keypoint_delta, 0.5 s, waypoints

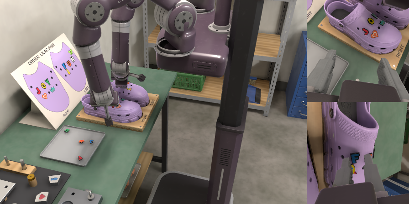R -147 774 1232, -4 78 63, 6 -63 78, 22. L -192 711 990, -10 70 70, 99 5 9, 70. Base. Camera 903, -1 58 81, 100 1 0

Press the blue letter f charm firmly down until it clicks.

R497506501495500500509502498 L500500500
